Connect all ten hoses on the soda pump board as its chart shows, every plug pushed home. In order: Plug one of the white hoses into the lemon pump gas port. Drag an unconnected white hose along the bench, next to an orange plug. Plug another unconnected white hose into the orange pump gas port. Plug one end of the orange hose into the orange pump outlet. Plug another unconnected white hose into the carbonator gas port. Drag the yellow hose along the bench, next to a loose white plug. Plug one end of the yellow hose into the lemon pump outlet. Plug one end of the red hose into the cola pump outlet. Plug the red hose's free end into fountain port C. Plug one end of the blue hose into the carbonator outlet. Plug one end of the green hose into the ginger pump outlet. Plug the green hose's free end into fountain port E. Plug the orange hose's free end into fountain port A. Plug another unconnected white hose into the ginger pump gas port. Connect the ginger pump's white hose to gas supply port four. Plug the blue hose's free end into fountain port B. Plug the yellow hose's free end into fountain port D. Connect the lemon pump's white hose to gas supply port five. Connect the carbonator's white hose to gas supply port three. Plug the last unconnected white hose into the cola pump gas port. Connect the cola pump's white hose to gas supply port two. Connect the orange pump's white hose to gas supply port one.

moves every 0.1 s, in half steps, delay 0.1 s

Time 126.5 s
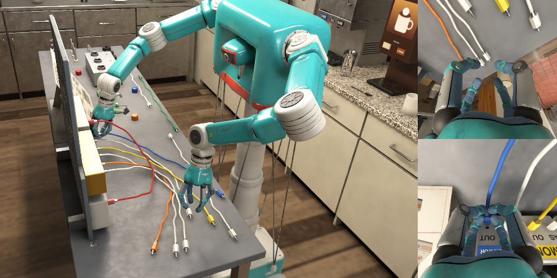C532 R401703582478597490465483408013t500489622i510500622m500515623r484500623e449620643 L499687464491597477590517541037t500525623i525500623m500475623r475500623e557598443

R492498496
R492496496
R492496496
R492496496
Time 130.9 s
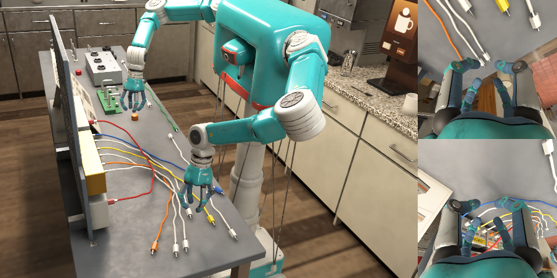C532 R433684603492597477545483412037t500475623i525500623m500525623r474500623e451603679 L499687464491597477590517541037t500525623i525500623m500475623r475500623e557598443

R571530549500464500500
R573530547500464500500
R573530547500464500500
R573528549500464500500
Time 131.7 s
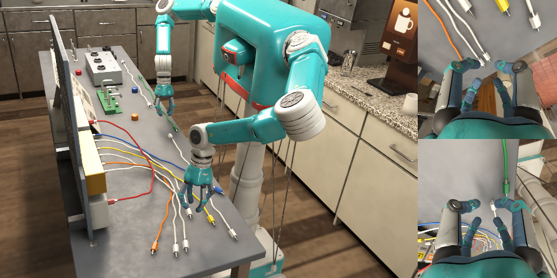C532 R464698624505597476584483449037t500475623i525500623m500525623r474500623e461604695 L499687465491597477590517541037t500525623i525500623m500475623r475500623e557598443

R542516527500480500500
R528510518500486500500
R514504510
hold
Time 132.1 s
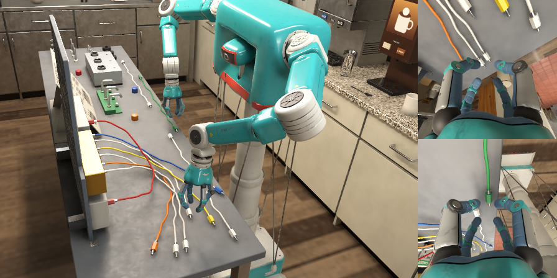C532 R472701629508597477591483461037t500475623i525500623m500525623r475500623e464605698 L499687465491597477590517541037t500525623i525500623m500475623r475500623e557598443

hold
hold
R500512500500498500500
R502528498500496500500
R502542498500496500500
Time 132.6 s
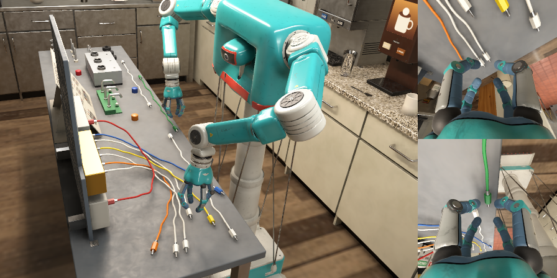C532 R472703629509597477591483462037t500475623i525500623m500525623r475500623e464606698 L499687464491597477590517541037t500525623i525500623m500475623r475500623e557598443

R500548498500496500500
R502542498500496500500
R502534498
R502526500
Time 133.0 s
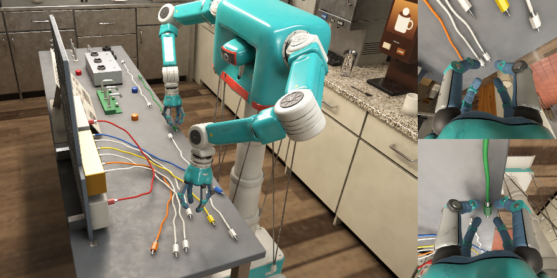C532 R472713629510597478592483464037t500475623i525500623m500525623r474500623e464613695 L499687465491597477590517541037t500525623i525500623m500475623r475500623e557598443

R502520502
R502510502
Rt500502501i497500501m500497500r504500500
Rt500502501i497500501m500496500
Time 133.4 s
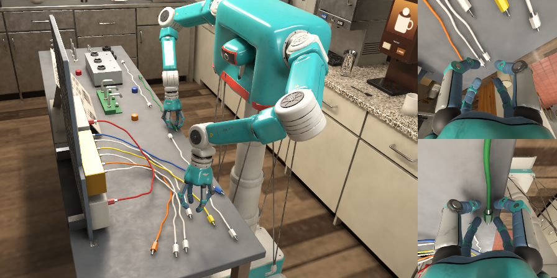C532 R472716629509597478592483465036t500476622i524500622m500525623r475500623e464616694 L499687464491597477590518541037t500525623i525500623m500475623r475500623e557598443

Rt500502501i497500501m500496500r505500500
Rt500503501i496500501m500496500r505500500
Ri496500501m500496500r505500500
Rt500503501i496500500m500496500r505500500
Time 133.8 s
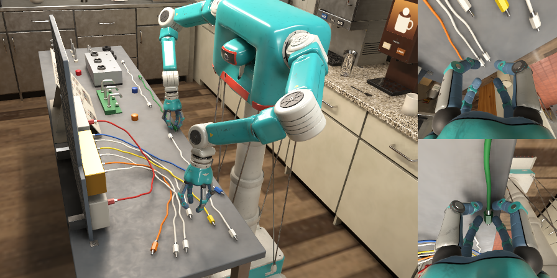C532 R472716629509597478592484464027t500480622i519500623m500521623r479500623e464616694 L499687464491597477590517541037t500525623i525500623m500475623r475500623e557598443

Rt500503501i496500500m500495500r505500500
Rt500503501i496500500m500498500r505500500
Rt500503501i501500501m500501500r500500499
Rt500503501
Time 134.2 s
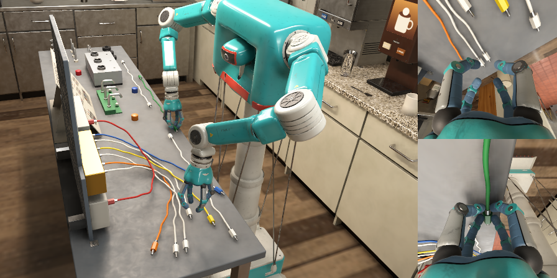C532 R472717629509597478592483465019t500487623i514500623m500519623r483500624e464616694 L499687464491597477590517541037t500525623i525500623m500475623r475500623e557598443

Rt500508496i487500493m500484493r516500492
Rt500516489i473500483m500470482r530500482
Rt500523482i465500471m500462471r537500471
Ri466500472
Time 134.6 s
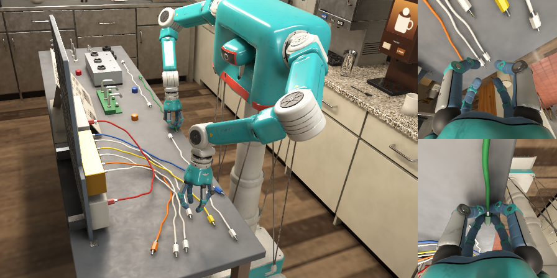C532 R472717629509597478592483465014t500490621i512500622m500517623r486500622e464616694 L499687465491597477590517541037t500525623i525500623m500475623r475500623e557598443

Rt500521484i467500473
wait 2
R502484500 L498498500
R502464500 L496498500
R500440500500504500500t500519487i469500477m500466475r534500475 L496498500
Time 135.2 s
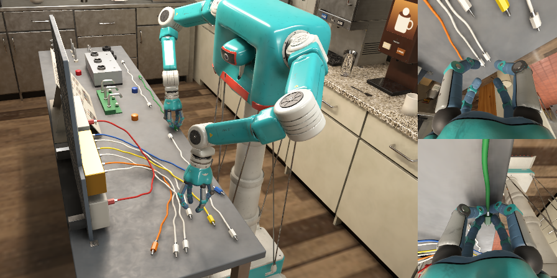C532 R473715629510597478592483465013t500490621i512500621m500517623r486500622e464615694 L499687464491597477590517541037t500525623i525500623m500475623r475500623e557598443

R500422500500510500500t500514491i475500484m500472482r528500482
R492408496500518500500
R484402492500524500500
R470404486500528500500
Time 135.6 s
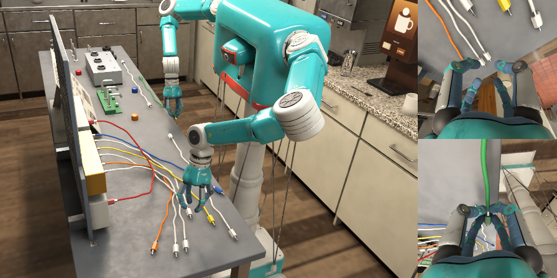C532 R471698628507597477588483456014t500490621i513500622m500517623r486500623e464605698 L498687464491597477590517541037t500525623i525500623m500475623r475500623e556599443

R456410483500528500500e494442502
R448414479500528500500
R446418477500528500500
R452426479500524498500
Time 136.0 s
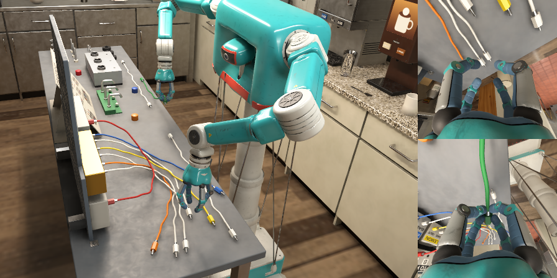C532 R461679624502597476577483438014t500490621i513500622m500517623r486500623e464593700 L498687464491597477590517541037t500525623i525500623m500475623r475500623e556599443

R458434483500520500500
R468452486500516500500
R478468490500510500500
R490482496
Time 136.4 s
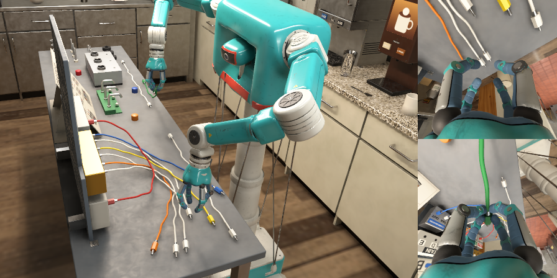C532 R453667620499597476567483428014t500490621i513500622m500517623r486500623e463586699 L499687464491597477590517541037t500525623i525500623m500475623r475500623e556599443

hold
hold
R502498500
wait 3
R500500500
hold
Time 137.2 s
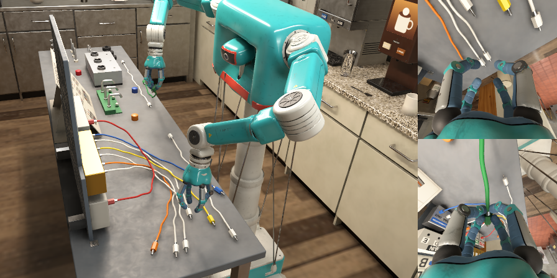C532 R452665620499597476566483427014t500490621i513500622m500517623r486500623e462585699 L498687464491597477590517541037t500525623i525500623m500475623r475500623e556599443

R502498500
hold
hold
B501500504
B504500515
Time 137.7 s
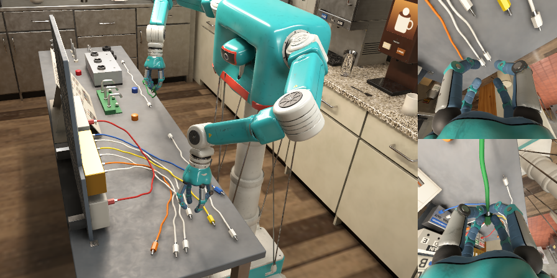C532 R452666620499597476566483427014t500490621i513500622m500517623r486500623e462585699 L498687464491597477590517541037t500525623i525500623m500475623r475500623e556599443

B507500532
R500498498 L502498498 B511501548
R498498496 B514502559
L502500498 B515503566
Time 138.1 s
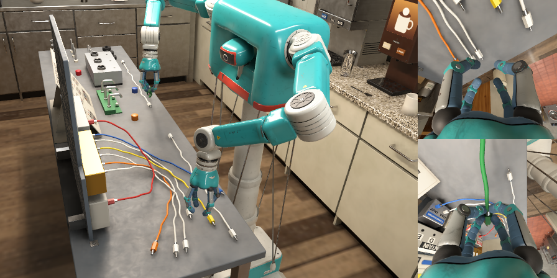C532 R447665611501597475572483433014t500490621i513500622m500517623r486500623e451585690 L506687459493597477586518548037t500525623i525500623m500475623r475500623e565599443

B516505566
B516508558
B515510545
L498498500 B511511531
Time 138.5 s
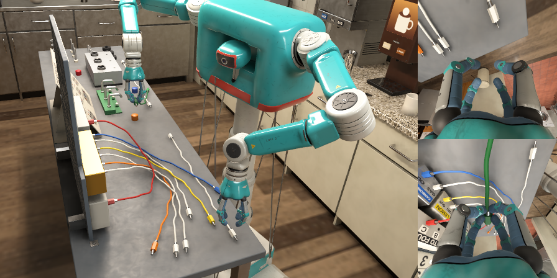C532 R437666584506597476585483450014t500490621i513500622m500517623r486500623e423585662 L528687450498597476573517566037t500525623i525500623m500475623r475500623e589598446

B508513517
R504496508 L498494504 B505514506
hold
hold
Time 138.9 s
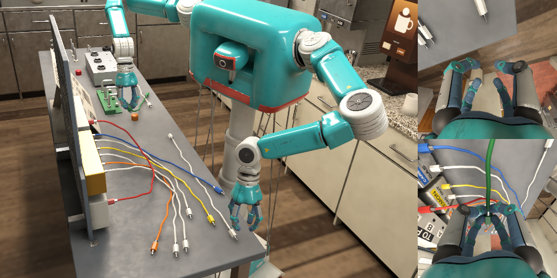C532 R433666574508597477588483457014t500490621i513500622m500517623r486500623e414585652 L534687447500597476569517571037t500525623i525500623m500475623r475500623e596599448

hold
hold
hold
hold
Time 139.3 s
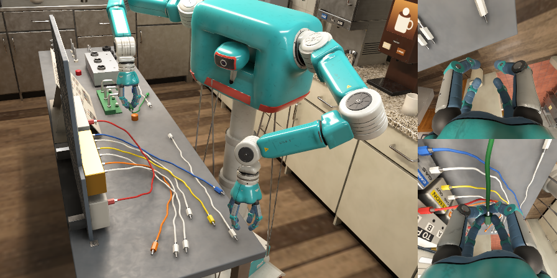C532 R434666575508597477588483456014t500490621i513500622m500517623r486500623e415585653 L534687447500597476569517570037t500525623i525500623m500475623r475500623e595599448

hold
R502480500 B500500500
R502464496500502500500
R506464484500512500500
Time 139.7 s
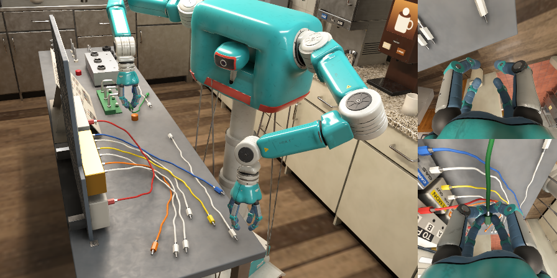C532 R434664575508597477588483456014t500490621i513500622m500517623r486500623e416585653 L534687447500597476569517570037t500525623i525500623m500475623r475500623e596599449

R506480468500524500500
R503502452500532500500
R505520448500536500500 L498498500
R509526450500536500500
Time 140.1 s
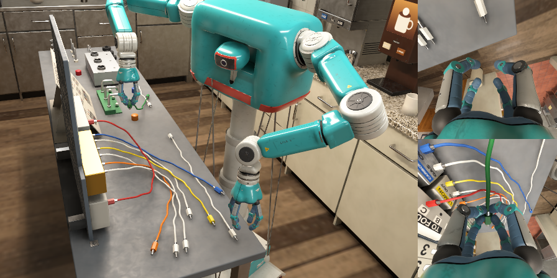C532 R435661569504597476580483443014t500490621i513500622m500517623r486500623e413586647 L534687447500597476569517571037t500525623i525500623m500475623r475500623e596599449

R511526450500536500500
R509526448500538500500
R507526448500538500500
R507526448500536500500
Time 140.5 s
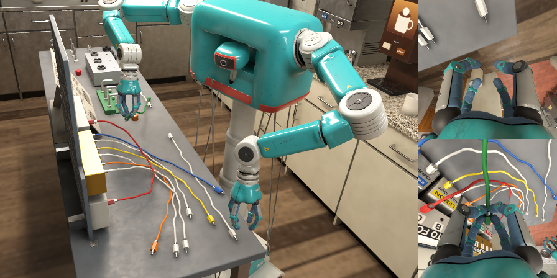C532 R436667557497597476562483423014t500490621i513500622m500517623r486500623e411595634 L534687447500597476569517571037t500525623i525500623m500475623r475500623e595599448

R509528448500536500500
R509526448500536502500
R507526448500536502500
R507526448500536500500
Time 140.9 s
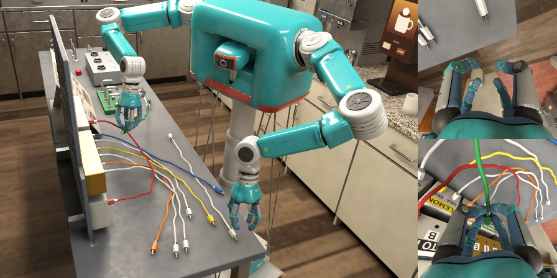C532 R437673545491597478538483409014t500490621i513500622m500517623r486500623e412604620 L534687447500597476569517571037t500525623i525500623m500475623r475500623e595599448

R507526448500536500500
R509526448500536500500e521528438
R509526448500536500500
R507526448500536500500
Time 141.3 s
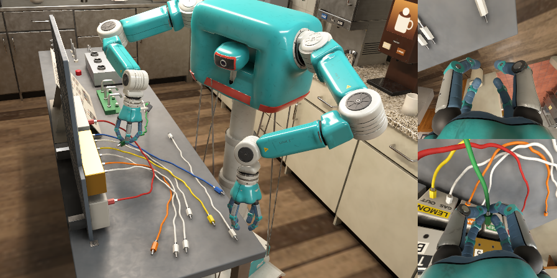C532 R438680534485597481512483402014t500490621i513500622m500517623r486500623e416612607 L534687447500597476569517570037t500525623i525500623m500475623r475500623e595599448

R507528448500538500500
R507528446500536502500 L502498500
R507532448500534502500
R501538450498532500500t500516490i473500482m500470481r529500480
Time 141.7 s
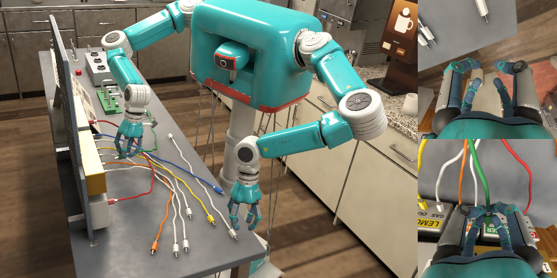C532 R439687522480597487485484403014t500490621i513500622m500517623r486500623e423618594 L534687447500597476569517570037t500525623i525500623m500475623r475500623e595599448

R493546458498526500500t500518487i470500478m500467477r532500476
R486548470500516500500t500516490i473500482m500470481r529500480
R482546482t500518487i471500478m500467476r532500476
R484538490t500520485i468500474m500464473r535500472
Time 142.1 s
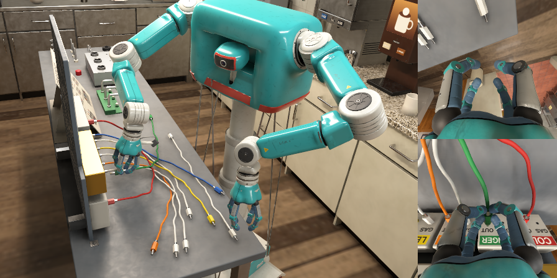C532 R438697513478597491466484407014t500490621i512500622m500517623r486500623e432624585 L534687447500597476569517570037t500525623i525500623m500475623r475500623e595599448

R488528496t500519486i469500476m500466474r534500474
R494512500t500514491i475500484m500472482r528500482
R498500500
hold
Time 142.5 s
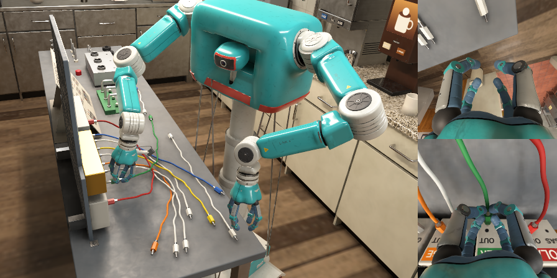C532 R435703511478597491466484407014t500490621i512500622m500517623r486500623e435627583 L534687447500597476569517570037t500525623i525500623m500475623r475500623e595599448

hold
hold
hold
hold
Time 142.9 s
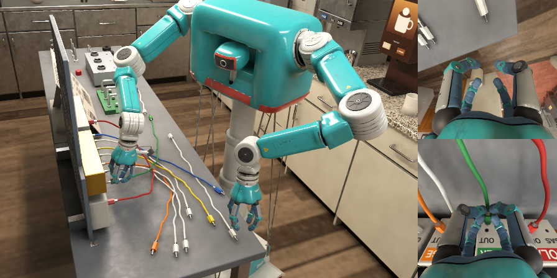C532 R435703511478597491466483407014t500490621i512500622m500517623r486500623e435627583 L534687447500597476569517570037t500525623i525500623m500475623r475500623e595599448

hold
hold
R490494498500502500500
R480492494
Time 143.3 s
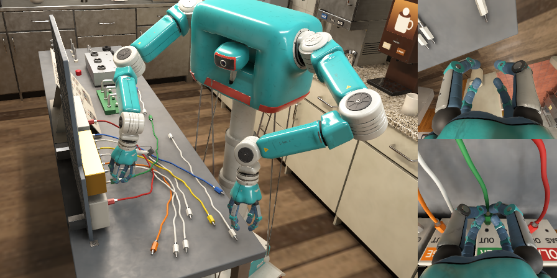C532 R435703511478597491466483407014t500490621i512500622m500517623r486500623e435627583 L534687447500597476569517570037t500525623i525500623m500475623r475500623e595599448

R480492492500502500500
R486496494
R492496496
R494496498
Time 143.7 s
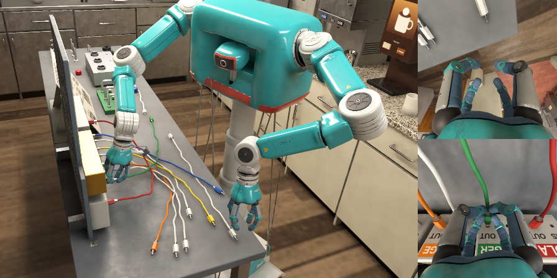C532 R431703509478597491465484408014t500490621i512500622m500517623r486500623e435626582 L534687447500597476569517570037t500525623i525500623m500475623r475500623e595599448

R492498498
R492498498
R492496496
R490496496500500500500t500516489i473500481m500470480r529500479
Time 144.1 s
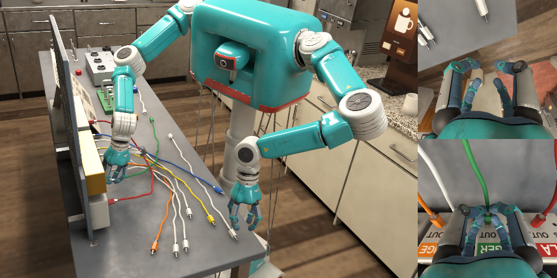C532 R429703509478597491465484408014t500490621i512500622m500517623r486500623e436626582 L534687447500597476569517570037t500525623i525500623m500475623r475500623e595599448

Rt500518487i470500478m500467476r532500476
Rt500520485i468500474m500464473r535500472
Rt500521484i467500473m500463471r536500470
hold
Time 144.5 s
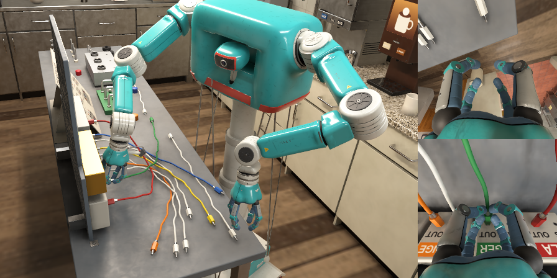C532 R429703509479597491465484408013t500490621i512500622m500517623r486500623e436626581 L534687447500597476569518570037t500525623i525500623m500475623r475500623e595599448

hold
R488496496
R484496494
R482496492
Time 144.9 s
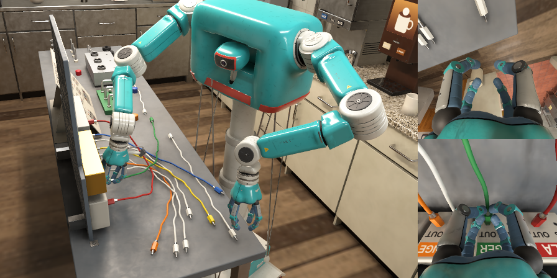C532 R428703508479597491465484408013t500490621i512500621m500517623r486500623e436626581 L534687447500597476569518570037t500525623i525500623m500475623r475500623e595599448

R480496492
R480494492
R478494492
hold
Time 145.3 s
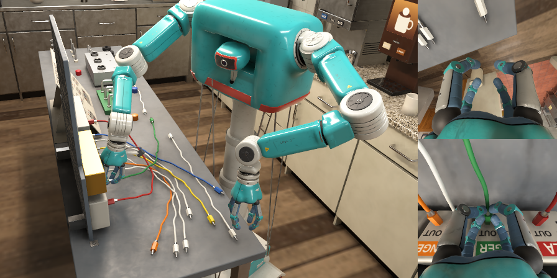C532 R427703508480598492465485408013t500490621i512500621m500517623r486500623e437626580 L534687447500597476569518570037t500525623i525500623m500475623r475500623e595599448

R480496494 L498498500
R484496494
hold
hold
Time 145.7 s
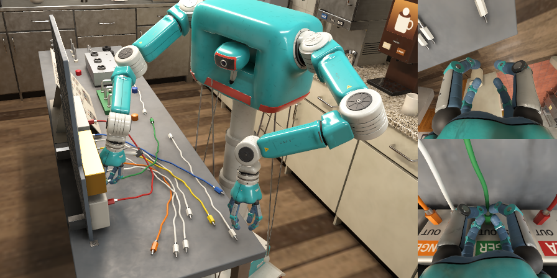C532 R426703507479598492465485408013t500490621i512500621m500517623r486500623e437626580 L534687447500597476569518570037t500525623i525500623m500475623r475500623e595599448

hold
R494496498t500520486i468500475m500465473r535500472 L506498496500494500500
R498496502t500510493i479500486m500475484r524500484 L512498494500488500500
R500496502t500494500i500500498m500495496r503500496 L522498494500480500500
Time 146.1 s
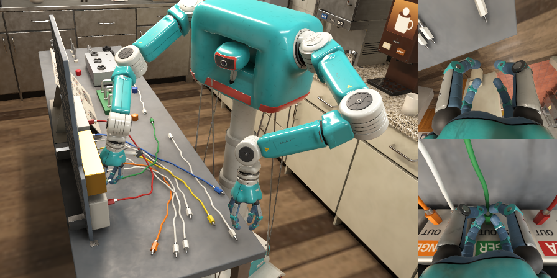C532 R426703507479597491465484408013t500490621i512500621m500517623r486500623e437626580 L534687447500597476568518572037t500525623i525500623m500475623r475500623e596599448

Rt500485502i512500501m500508500r490500500 L530498494500474500500
Rt500485502i514500501m500509500r488500500 L538498492500470500500
R502492502t500489502i513500502m500509501r488500501 L542498487500466498500
R506480504t500497501i506500501m500508501r493500501e488484502 L540496488500464498500
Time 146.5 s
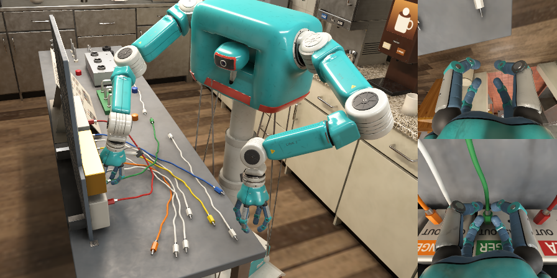C532 R426703508479597491465484408030t500478623i520500622m500521622r479500622e436626580 L540687445505597476554517583037t500525623i525500623m500475623r475500623e600598449

R514464508i501500500m500503500e480480508 L538496488498466500500
R526448518500504500500i499500500m500499500 L534498492500472500500
R532438532500508500500m500498500r501500500 L528498494500478500500
R525440548500520500500 L518496496500484500500
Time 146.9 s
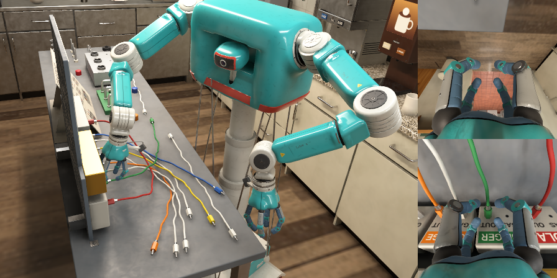C532 R429696509478597491464484408039t500475623i526500623m500527623r473500623e432622583 L549687442511597479532517593037t500525623i525500623m500475623r475500623e604597450

R513448562502530500500r502500500 L512496498500488500500
R505456566502534500500 L508498500
R503460566500536500500 L504498500
R503462566500536500500
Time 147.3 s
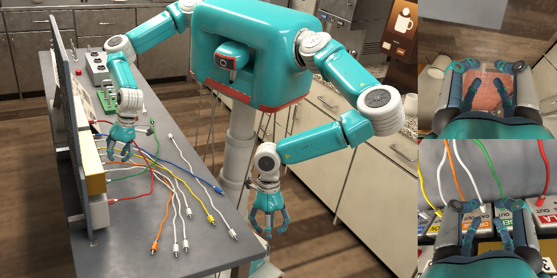C532 R433685521476597496447484417037t500475623i525500623m500525623r474500623e425619592 L551687441513597480523517596037t500525623i525500623m500475623r475500623e606596450

R503462564500536500500
R501462564500536500500e479488542
R501462566502536500500
R501462566502536500500
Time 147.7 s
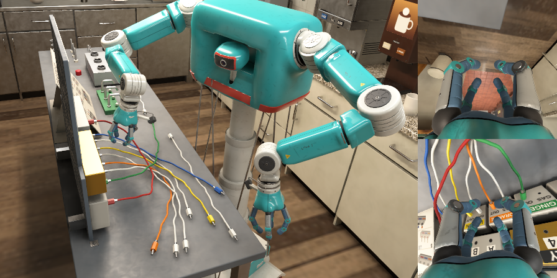C532 R433677536476597501426483435037t500475623i525500623m500525623r475500623e420618602 L552687441513597480523517596037t500525623i525500623m500475623r475500623e606596450

R503464568500536500500
R503468568500536500500
R501472568502536500500e483478546
R501474570502536500500e481466546
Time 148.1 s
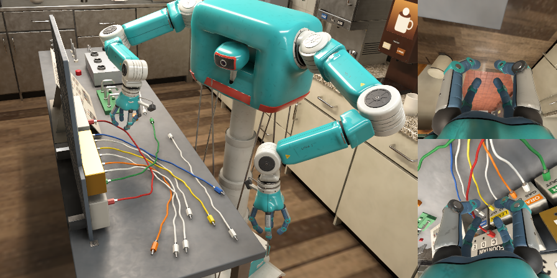C532 R433669550477597508412483457037t500475623i525500623m500525623r475500623e417616612 L551687441513597480523517596037t500525623i525500623m500475623r475500623e606596450

R501478568500536500500e483462548
R503484562500532500500e487464544
R503486552500526500500e490474540
R502490538502518500500
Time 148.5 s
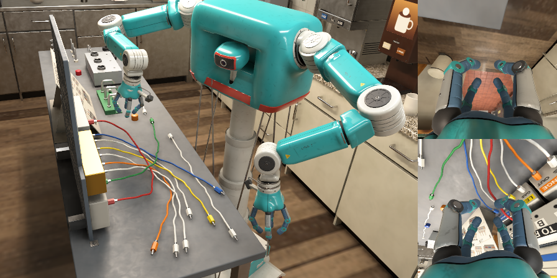C532 R434665565480597513403483481037t500475623i525500623m500525623r475500623e413608623 L551687441513597480523517596037t500525623i525500623m500475623r475500623e606596450

R502494524502510498500
R500496512500504500500
R500498504500502500500
hold
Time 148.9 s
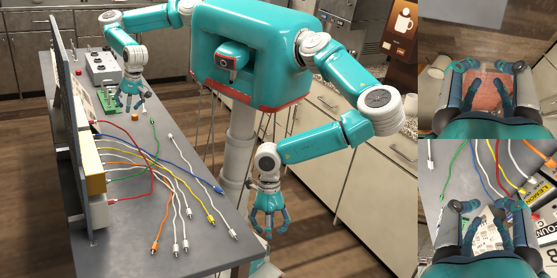C532 R434664571481597516402483490037t500475623i525500623m500525623r475500623e412607627 L551687441513597480523517596037t500525623i525500623m500475623r475500623e606596450

hold
B500500499
B500500493
B500500482
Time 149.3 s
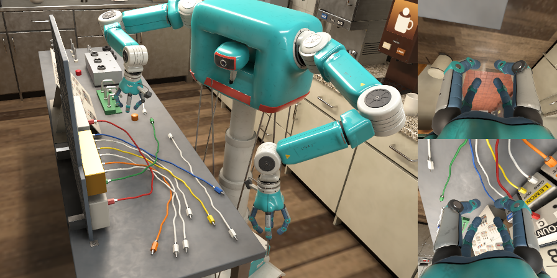C532 R434664571482597516402483491037t500475623i525500623m500525623r475500623e412607627 L551687441513597480523517596037t500525623i525500623m500475623r475500623e606596450

R502496504 L500498502 B500500467
B500499454
L498496502 B500498445
R498500500 B500496436
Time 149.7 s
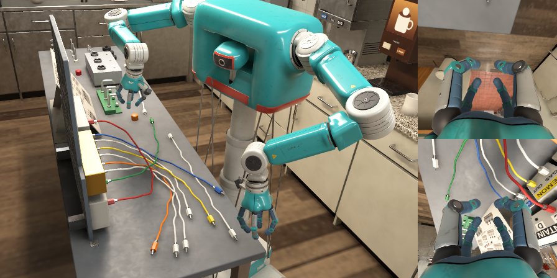C532 R434664580483597517401483499037t500475623i525500623m500525623r475500623e417607637 L540687441511597479531517594037t500525623i525500623m500475623r475500623e595596445

L498498500 B500495429
B501493425
R500496502 B501490427
L498498500 B500488429
